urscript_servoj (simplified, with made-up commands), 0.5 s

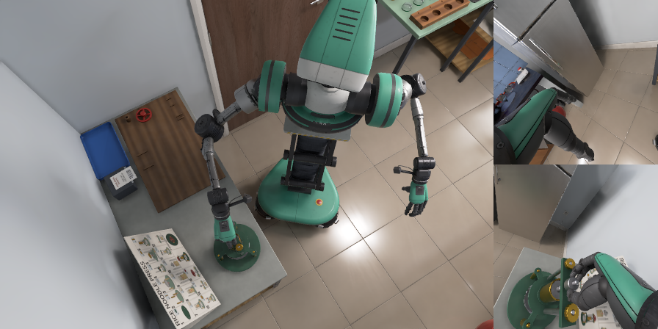R joints 37 51 -30 98 57 -70 6, 541 -276 286, 0 -1 -100, 94 34 0, 21, tips 15 30 123, 24 66 125, 6 65 124, -10 40 59, -21 39 54. L joints -57 26 36 127 44 -46 0, 225 441 121, -1 -1 -100, -98 -18 1, 96, tips 15 12 123, 21 -101 126, 4 -106 126, -13 -107 122, -28 -104 102. Torso joints 438. Base. Camera 766 -99 1609, -37 -12 -92, -19 98 -5
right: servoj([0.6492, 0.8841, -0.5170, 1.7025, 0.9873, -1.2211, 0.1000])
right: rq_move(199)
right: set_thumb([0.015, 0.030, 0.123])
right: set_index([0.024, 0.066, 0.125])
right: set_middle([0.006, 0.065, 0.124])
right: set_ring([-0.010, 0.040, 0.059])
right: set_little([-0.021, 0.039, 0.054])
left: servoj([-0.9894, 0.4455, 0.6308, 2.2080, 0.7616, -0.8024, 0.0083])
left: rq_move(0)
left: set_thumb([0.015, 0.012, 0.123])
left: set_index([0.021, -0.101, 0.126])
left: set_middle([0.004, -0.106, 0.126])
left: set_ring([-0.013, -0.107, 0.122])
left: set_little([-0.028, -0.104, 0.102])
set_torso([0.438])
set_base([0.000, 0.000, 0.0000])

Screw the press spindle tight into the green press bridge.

right: servoj([0.7368, 0.6498, -0.6409, 1.7204, 0.3036, -1.7531, 1.1910])
right: rq_move(238)
right: set_thumb([0.017, 0.039, 0.122])
right: set_index([0.022, 0.059, 0.123])
right: set_middle([0.006, 0.060, 0.123])
right: set_ring([-0.010, 0.042, 0.056])
right: set_little([-0.021, 0.040, 0.052])
left: servoj([-0.9864, 0.4451, 0.6269, 2.2062, 0.7570, -0.8022, 0.0096])
left: set_index([0.021, -0.105, 0.125])
set_torso([0.439])
set_base([0.000, 0.000, -0.0002])
